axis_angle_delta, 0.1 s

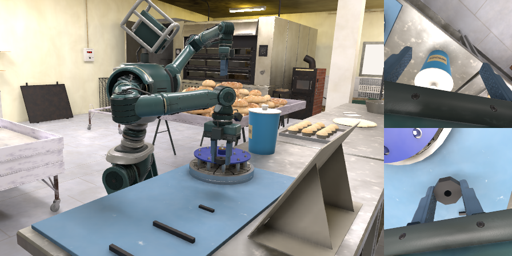R 429 -366 119, 1 0 -100, 96 -29 1, 38. L 356 217 375, 0 0 -100, 0 100 0, 110. Base. Camera 540 -1359 436, -20 96 -21, 98 21 3

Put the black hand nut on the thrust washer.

right position: -0.4 4.2 3.4; rotation: -0.01 0.03 1.00 17.5; gripper: 2.8
left position: 0.0 0.0 0.0
